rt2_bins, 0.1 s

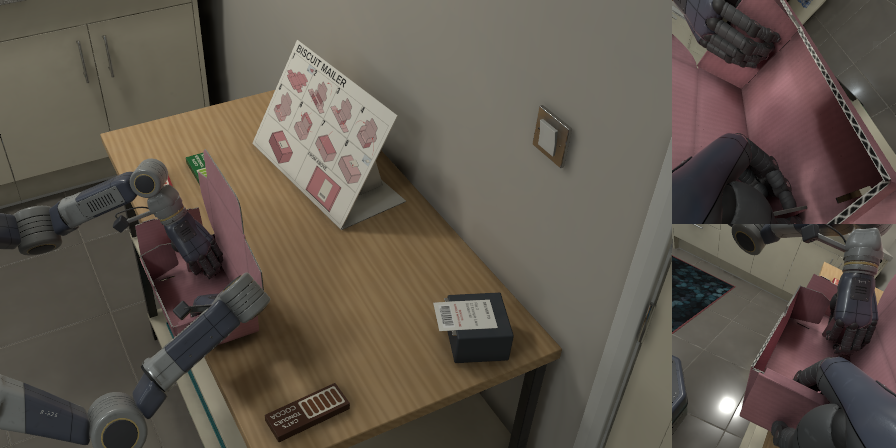R 538 -111 866, -24 0 -97, 4 100 -1, 11, tips 15 45 122, 20 70 125, 4 72 124, -13 73 121, -28 83 109. L 600 117 835, 19 17 -97, -23 96 12, 12, tips 13 -26 126, 20 -40 112, 4 -67 121, -12 -73 122, -28 -74 109. Base. Camera 299 -1198 2092, 33 68 -65, 90 -44 0

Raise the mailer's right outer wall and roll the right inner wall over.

0 128 126 127 128 128 128 255 128 128 128 128 128 128 128 128 128 128 128 128 128 128 128 130 127 131 128 128 128 255 128 128 128 128 128 128 128 128 128 128 128 128 128 128 128 128 128 128
